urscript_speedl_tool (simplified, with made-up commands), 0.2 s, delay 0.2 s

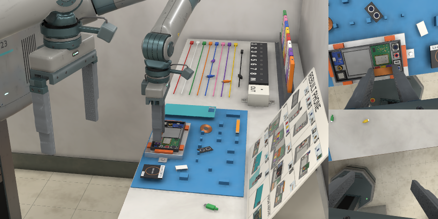R -174 454 847, 0 100 0, -43 0 -90, 128. L -21 720 1319, 0 100 0, -17 0 -99, 41. Base. Camera 768, 0 44 90, 100 1 0

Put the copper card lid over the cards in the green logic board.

right: speedl(in_tool([0.000, 0.000, 0.000, 0.00, 0.00, 0.00]), a=5)
right: rq_move(0)
left: speedl(in_tool([0.000, 0.000, 0.022, 0.00, 0.00, 0.00]), a=5)
left: rq_move(175)
set_base([0.000, 0.000, 0.00])
